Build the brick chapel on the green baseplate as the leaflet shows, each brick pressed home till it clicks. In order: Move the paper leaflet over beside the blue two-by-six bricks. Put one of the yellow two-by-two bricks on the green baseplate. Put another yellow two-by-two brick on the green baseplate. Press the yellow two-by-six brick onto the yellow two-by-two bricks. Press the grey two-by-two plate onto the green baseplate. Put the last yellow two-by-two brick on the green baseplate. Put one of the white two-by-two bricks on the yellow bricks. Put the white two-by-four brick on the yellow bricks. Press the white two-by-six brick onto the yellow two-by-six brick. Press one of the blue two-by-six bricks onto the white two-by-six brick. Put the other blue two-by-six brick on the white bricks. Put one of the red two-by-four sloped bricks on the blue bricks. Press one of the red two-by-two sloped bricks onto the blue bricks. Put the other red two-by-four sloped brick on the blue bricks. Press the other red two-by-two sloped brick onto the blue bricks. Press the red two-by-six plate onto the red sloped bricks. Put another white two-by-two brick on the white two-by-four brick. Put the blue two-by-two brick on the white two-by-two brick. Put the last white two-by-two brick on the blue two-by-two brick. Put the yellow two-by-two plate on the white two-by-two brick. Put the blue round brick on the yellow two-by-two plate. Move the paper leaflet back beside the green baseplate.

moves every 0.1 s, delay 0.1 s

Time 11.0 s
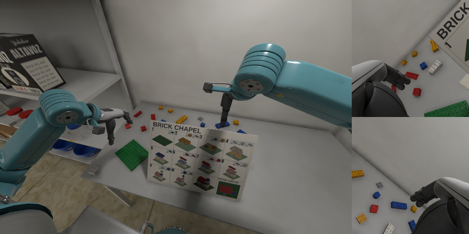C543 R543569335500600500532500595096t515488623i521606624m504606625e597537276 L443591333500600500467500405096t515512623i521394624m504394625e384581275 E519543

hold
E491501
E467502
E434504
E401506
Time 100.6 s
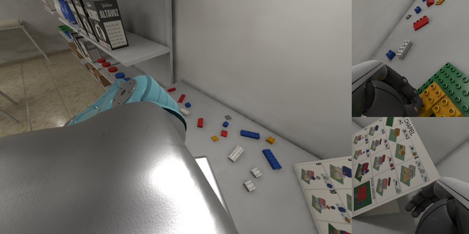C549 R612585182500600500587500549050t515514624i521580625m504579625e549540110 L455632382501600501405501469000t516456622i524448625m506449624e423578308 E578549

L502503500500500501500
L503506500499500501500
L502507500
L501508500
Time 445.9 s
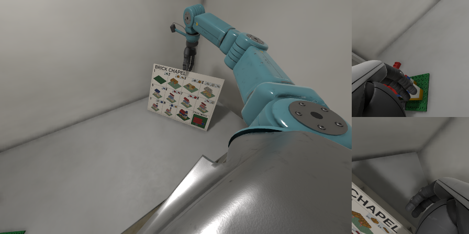C549 R513577410479587455537550578050t515514624i521580625m504579625e553535352 L386606209500600499566500425045t515483624i524424625m507423625e438588137 E453549

R495522488500500500500
R496516492
R498509496
hold
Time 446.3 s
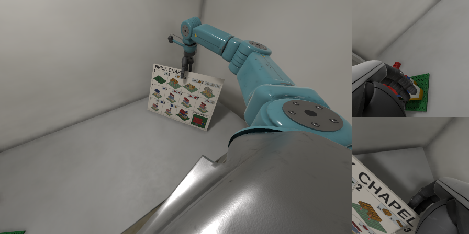C549 R510585406479587455537549579050t515514624i521580625m504579625e557539351 L386606209500600499566500425045t515483624i524424625m507423625e438588137 E453549

hold
hold
Rt500506500i500495500m500495500
hold
Rt500506500i500495500m500495500
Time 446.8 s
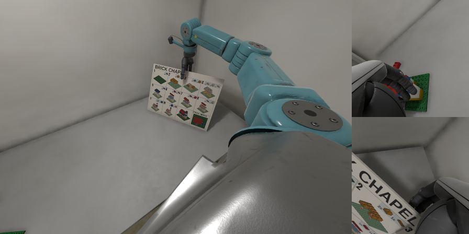C549 R510586406479587455537550579046t515516625i521577625m504577625e558540351 L386606209500600499566500425045t515483624i524424625m507423625e438588137 E453549

Rt500505500i500495500m500495500
Rt500504500i500495500m500495500
Rt500504500i500495500m500495500
Rt500504500i500495500m500495500
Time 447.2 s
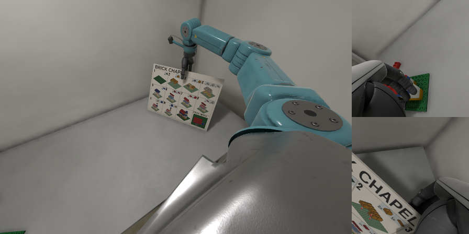C549 R510586406479587455537550579034t515522625i521571625m504570625e558540351 L386606209500600499566500425045t515483624i524424625m507423625e438588137 E453549

Rt500505500i500495500m500495500
Rt500505500i500495500m500495500
Rt500505500i500495500m500495500
Rt500505500i500495500m500495500
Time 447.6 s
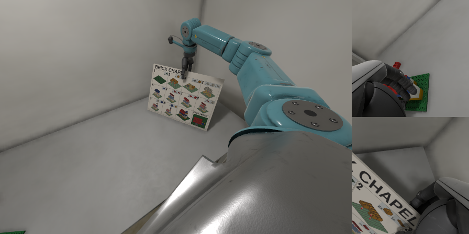C549 R510586406479587455537550579022t515527625i521565625m504564625e558540351 L386606209500600499566500425045t515483624i524424625m507423625e438588137 E453549

Rt500505500i500495500m500495500
Rt500505500i500495500m500495500
Rt500505500i500495500m500495500
Rt500505500i500495500m500495500
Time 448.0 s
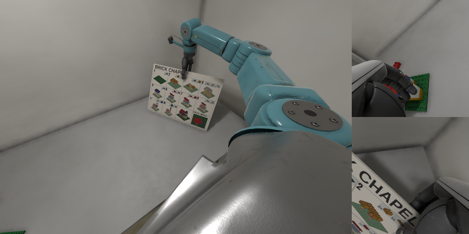C549 R510586406479587455537550579010t515533625i521559626m504558625e558540351 L386606209500600499566500425045t515483624i524424625m507423625e438588137 E453549

Rt500505500i500494500m500495500
Rt500505500i500494500m500495500
Rt500506500i500495500m500496500
R500499500499500500500t500507498i500495498m500498499
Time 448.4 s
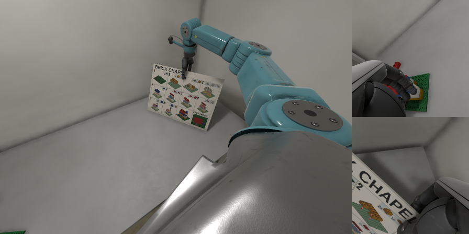C549 R510586406479587455537550579001t515538625i521553626m504553626e558540351 L386606209500600499566500425045t515483624i524424625m507423625e438588137 E453549

R499497500497500501500t502520492i499487494m500494496
R500493500495500503500t504531483i498479489m501489493
R501488501494500503500t504534481i498477487m501487492
R501483501494500503500t504534481i498476487m501487493
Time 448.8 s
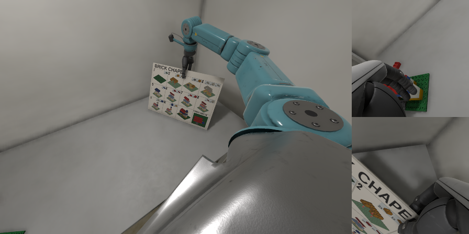C549 R510584406477584451535555576000t516540624i521552625m505553625e556539351 L386606209500600499566500425045t515483624i524424625m507423625e438588137 E453549

R499478501495500502500t504534482i498477488
R499476499497500501500
R498475497t505535481
R493477490500497500500
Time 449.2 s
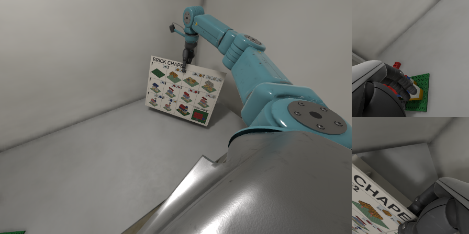C549 R510575405475580446534560573000t515539624i521551625m509552625e551536352 L386606209500600499566500425045t515483624i524424625m507423625e438588137 E453549

R483479479500494500500
R474484469499492500500
R470489464499491500500
R468495461499490500500
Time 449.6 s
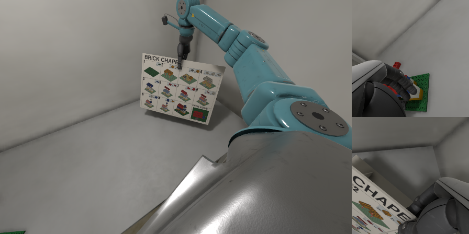C549 R502567396480581444528559576000t515539624i521551625m509552625e552534352 L386606209500600499566500425045t515483624i524424625m507423625e438588137 E453549

R468498461499490501500m496487493
R468499460499490501500e495499501
R468499460499490500500e492494501
R467499461499490500500
